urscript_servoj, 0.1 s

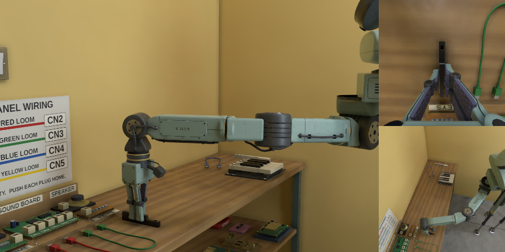R joints -54 95 94 51 84 90 -160, 824 326 29, 0 0 -100, 29 96 1, 11. Torso joints 618. Base. Camera 379 1469 440, 25 -96 -14, -97 -25 0
servoj([-0.9410, 1.6654, 1.6371, 0.8858, 1.4601, 1.5759, -2.7889])
rq_move(231)
set_torso([0.618])
set_base([0.000, 0.000, 0.0000])

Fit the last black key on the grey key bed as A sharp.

servoj([-0.9393, 1.6802, 1.6308, 0.8810, 1.4527, 1.5905, -2.7865])
rq_move(254)
set_base([0.000, 0.000, -0.0002])
